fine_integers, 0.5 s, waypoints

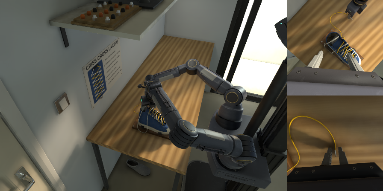R 625 -257 20, 0 0 -100, -6 -100 0, 18. L 566 1 233, 18 -29 -94, -84 -54 0, 70. Base. Camera 363 818 1047, 21 -73 -65, -96 -28 0
62519,-25723,2047,-31362,927,11,1831,56638,62,23275,25822,-14055,4522,7034,0,0,0

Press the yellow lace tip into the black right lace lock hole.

62439,-25694,1151,-31354,927,-6,1831,56632,58,23285,25821,-14055,4523,7034,1,1,2
